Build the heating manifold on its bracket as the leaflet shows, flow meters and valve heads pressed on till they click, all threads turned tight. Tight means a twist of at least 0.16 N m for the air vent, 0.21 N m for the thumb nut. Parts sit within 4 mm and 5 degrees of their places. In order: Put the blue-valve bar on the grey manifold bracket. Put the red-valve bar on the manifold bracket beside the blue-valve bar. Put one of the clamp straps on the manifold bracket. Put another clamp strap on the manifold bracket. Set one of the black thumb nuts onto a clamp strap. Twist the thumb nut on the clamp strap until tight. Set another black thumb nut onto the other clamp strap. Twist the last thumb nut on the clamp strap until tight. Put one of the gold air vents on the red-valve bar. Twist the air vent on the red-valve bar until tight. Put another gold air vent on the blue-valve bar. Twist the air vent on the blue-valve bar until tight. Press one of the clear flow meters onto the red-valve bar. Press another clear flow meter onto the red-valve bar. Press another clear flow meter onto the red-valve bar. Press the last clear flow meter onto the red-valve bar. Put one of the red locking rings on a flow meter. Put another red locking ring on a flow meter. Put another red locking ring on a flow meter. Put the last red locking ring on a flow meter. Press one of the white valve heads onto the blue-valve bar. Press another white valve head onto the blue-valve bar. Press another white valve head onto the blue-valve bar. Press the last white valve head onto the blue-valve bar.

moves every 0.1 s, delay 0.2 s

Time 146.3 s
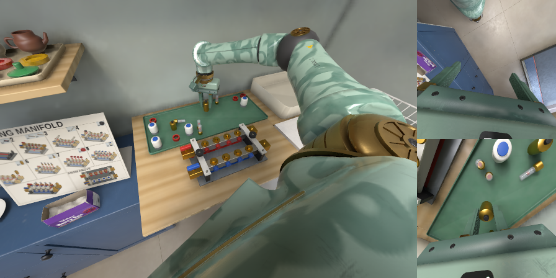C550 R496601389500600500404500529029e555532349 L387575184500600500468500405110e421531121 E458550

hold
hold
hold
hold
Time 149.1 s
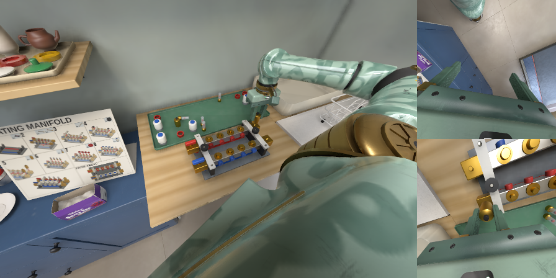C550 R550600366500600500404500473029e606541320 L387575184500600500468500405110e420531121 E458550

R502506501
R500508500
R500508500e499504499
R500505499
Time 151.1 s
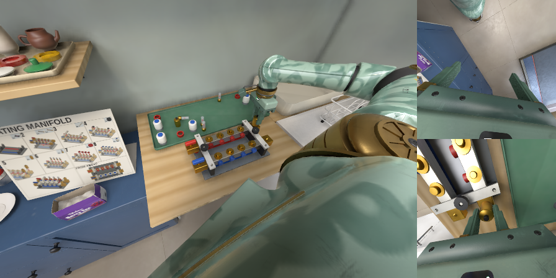C550 R551605367500600501474499597029e606541320 L387575184500600500468500405110e420531121 E458550

R500499499500494500500
R500498500500473500500
R500499500499452501500e499503499
R499500500498441501500
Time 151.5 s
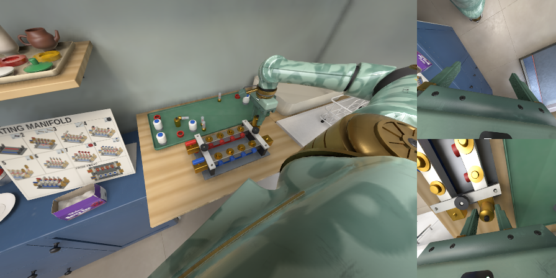C550 R551605367500600500467500594037e606541320 L387575184500600500468500405110e420531121 E458550

R499500500499439501500
R500499500499439501500
R501499500499439501500e500503500 Le500499500
R500500500499439501500
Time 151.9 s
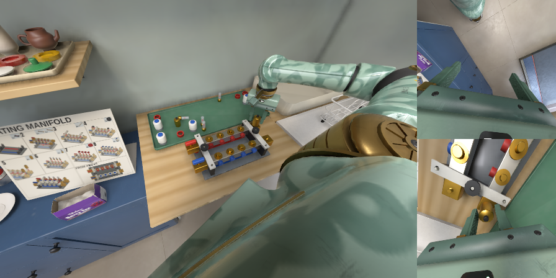C550 R551604367500600500408500538037e606541320 L387575184500600500468500405110e420531121 E458550

R500500500499439501500
R500500500499439500500
R500499500499439500500e498503500
R500500500499438501500
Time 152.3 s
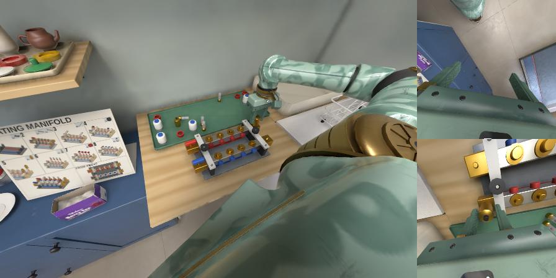C550 R551604367499600500411499454037e606542319 L387575184500600500468500405110e420530121 E458550

R500500500499439501500
R501500499499439500500
R500499500499438500500e500503499
R500500500498438501500
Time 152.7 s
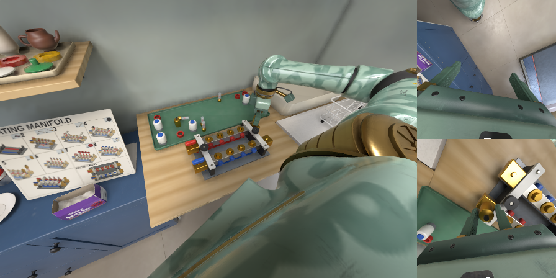C550 R551605367500600500480500402037e606542320 L387575184500600500468500405110e420530121 E458550

R500500500498438501500
R500500500499439501500e500503499
R500499500499439501500
R500499500499439501500
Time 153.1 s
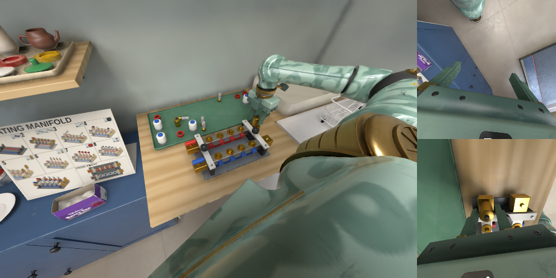C550 R551605367500600499563499423037e605543320 L387575184500600500468500405110e420530121 E458550

R500500499499438501500
R500500500499439501500e501503498
R500500500499443501495
R500499500499463501500
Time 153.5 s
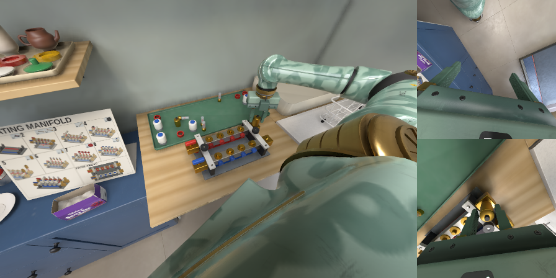C550 R551604367500600500600500500037e606543320 L387575184500600500468500405110e420530121 E458550

R500500500500486500495
hold
R500500499500500500495
hold
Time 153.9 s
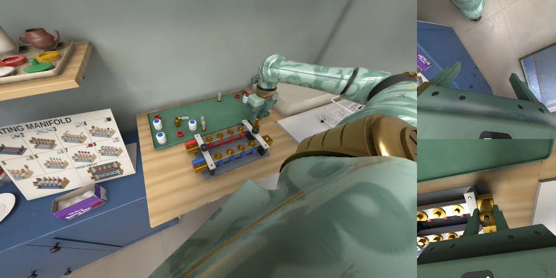C550 R551604367500600500590500543029e605544320 L387575184500600500468500405110e420530121 E458550

hold
hold
R500500500500525500500
R500500500501550499500e500500500
R500500500501562499500
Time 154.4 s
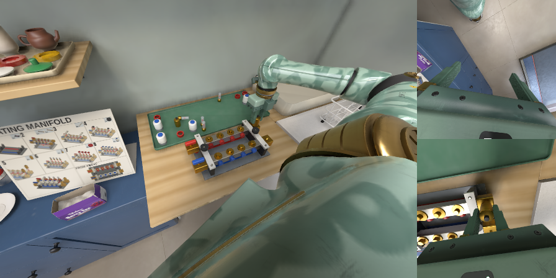C550 R551604367500600500590500543029e606544319 L387575184500600500468500405110e420530121 E458550

R500500500501561498500
R500500499502562498500
R500500499502561497500e499501500
R500500499500561498500
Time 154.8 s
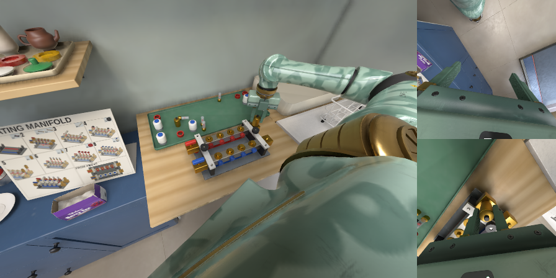C550 R551604367499600499594501466029e606544319 L387575184500600500468500405110e420530121 E458550

R500500499500562498500
R500500499500562498500
R500500499500561499500
R500500499500561499500e499501500
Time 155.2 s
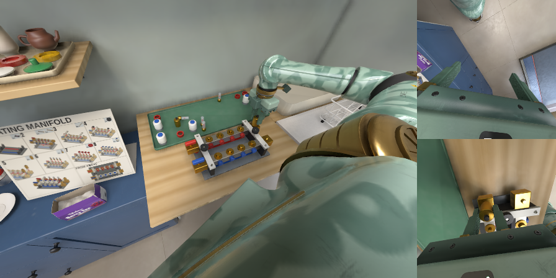C550 R551605367499600500533501406029e606543319 L387575184500600500468500405110e420530121 E458550

R500500499501562499500
R500500500501562499500
R500500500501561499500
R500500500501561499500
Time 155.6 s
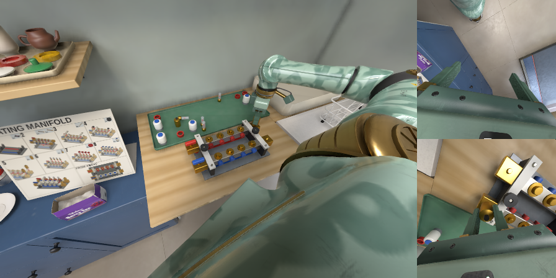C550 R551605367499600500447500415029e606543319 L387575184500600500468500405110e420530121 E458550

R500500500501562498500e499500500
R500500500501562498500
R500500500501562498500
R500500499502562498500
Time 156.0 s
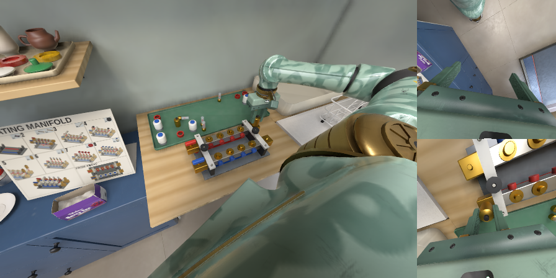C550 R551605367499600500401499487029e606542320 L387575184500600500468500405110e420531121 E458550

R500500499501561497500
R500500499501561498500e498501501
R500500500500558498510
R500500500500536498508
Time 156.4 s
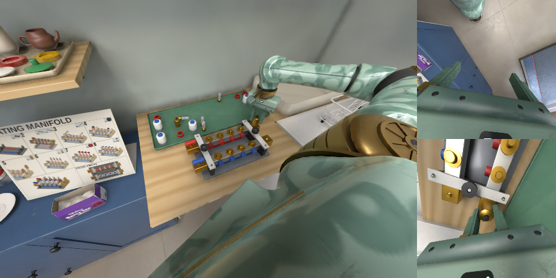C550 R551605367499600501427499569029e606541319 L387575184500600500468500405110e420531121 E458550

R500500500500508499500
R500500499500475500500
R501500499499452500500
R501499500499441501500
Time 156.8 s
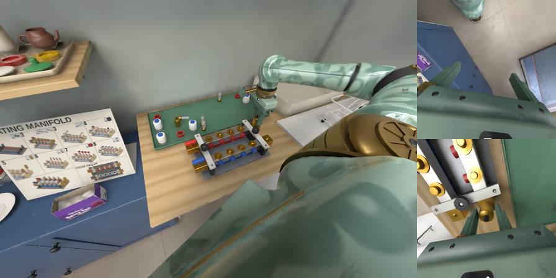C550 R551605367500600500471500596037e606541320 L387575184500600500468500405110e421530121 E458550

R500499501498438501500e500504500 Le500499500
R500500500499438501500
R499500500499439501500
R500500499499439500500
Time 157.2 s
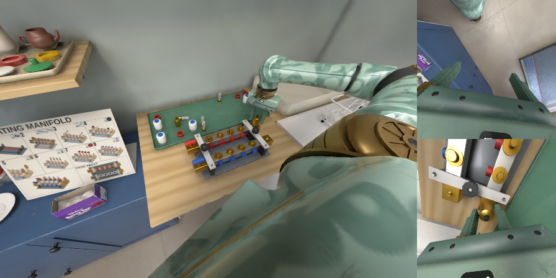C550 R551605367500600500413500549037e606541320 L387575184500600500468500405110e421530121 E458550

R500499500499438500500
R500500500499438501500e499504499
R500500500498439501500
R500500500499438501500
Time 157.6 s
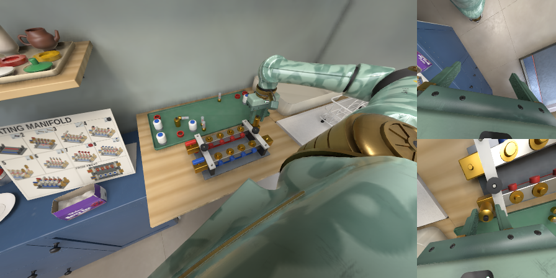C550 R551605367500600500407500463037e606541320 L387575184500600500468500405110e421530121 E458550

R500499500499439501500
R500499499499438501500e499503499
R501500500499438500500
R500500500499439501500
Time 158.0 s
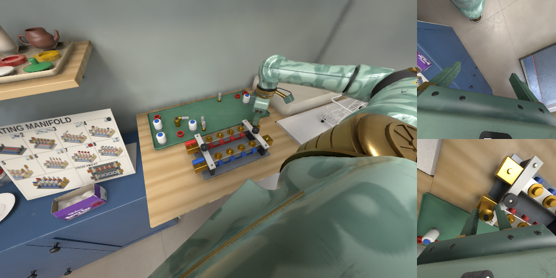C550 R551605367499600500469500405037e606542320 L387575184500600500468500405110e421530121 E458550

R500500500499439501500
R500499500499439501500e500503499
R500500500499439501500
R500500500499439501500
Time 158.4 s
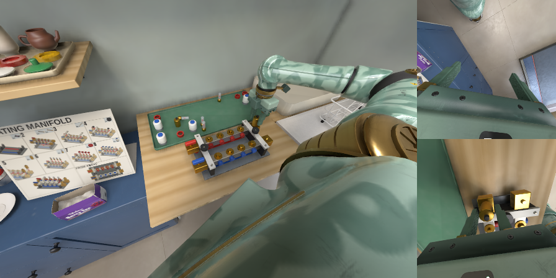C550 R551605367500600500555500416037e606543320 L387575184500600500468500405110e420530121 E458550

R500500500499439501500e500503499
R500500499499439501500
R500499500499443501495
R501499500500464500500
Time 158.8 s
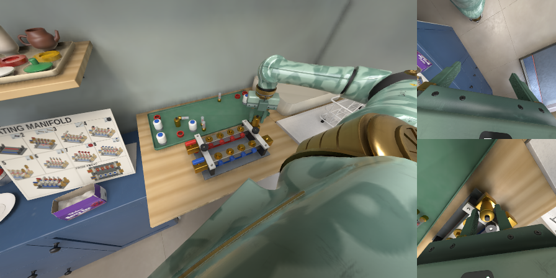C550 R551605367500600500599500489037e606544320 L387575184500600500468500405110e421530121 E458550

R500499500500485500495
R500500500
R500500500500500500495
hold
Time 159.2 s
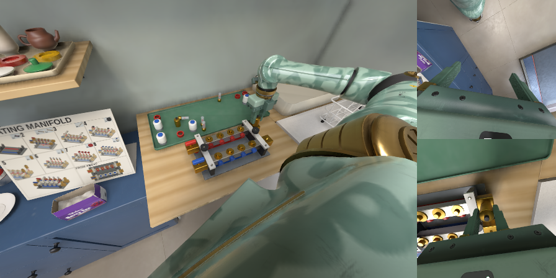C550 R551605367500600500590499543029e606544320 L387575184500600500468500405110e420530121 E458550

hold
hold
R500500500501525500500e500503499
R500500500501550499500
R500500500501561499500
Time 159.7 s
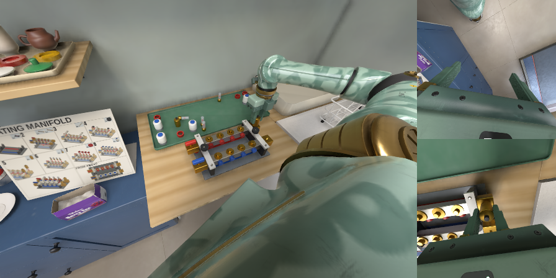C550 R551605367500600500591500541029e606544320 L387575184500600500468500405110e420530121 E458550

R500500499502561499500
R500500500502562498500e500499500
R500500499501561498500
R500500499500562498500
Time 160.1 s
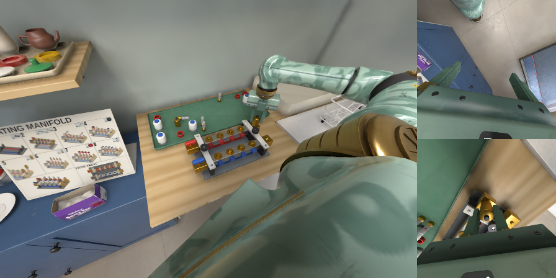C550 R551605367499600500590501456029e606544319 L387575184500600500468500405110e420530121 E458550

R500500499500561498500e498498502
R500500499500562498500
R500500499500562498500
R500500499500561498500
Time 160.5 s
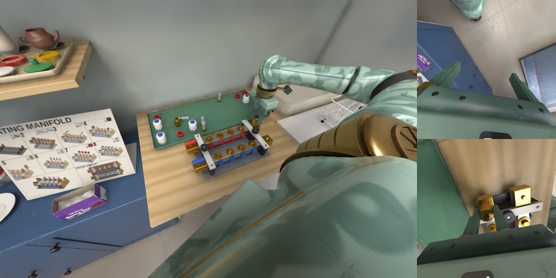C550 R551605367499600500523501403029e606543319 L387575184500600500468500405110e420530121 E458550

R500500499501561499500e498500501
R500500499501562499500
R500500499501563499500
R500500499501562499500e499500500
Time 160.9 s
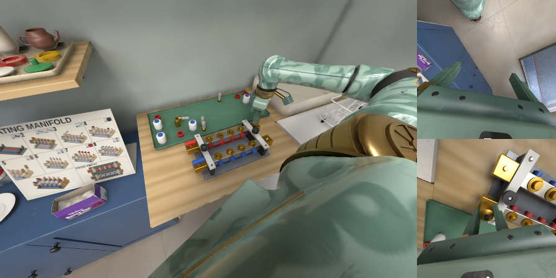C550 R551605367500600500439500421029e606542320 L387575184500600500468500405110e421530121 E458550

R500500499501561499500
R500500499502561498500
R500500499502562498500
R500500499501562498500e498500501
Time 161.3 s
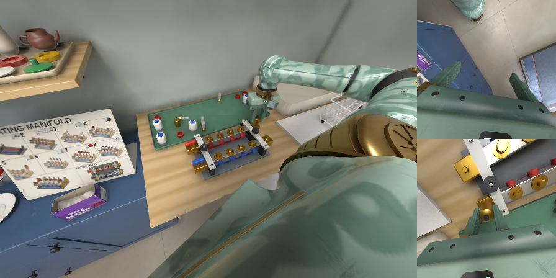C550 R551605367499600500400499498029e606542319 L387575184500600500468500405110e420530121 E458550

R500500499501562498500
R500500499501563498500
R500500499500558498510
R500500499500535499508
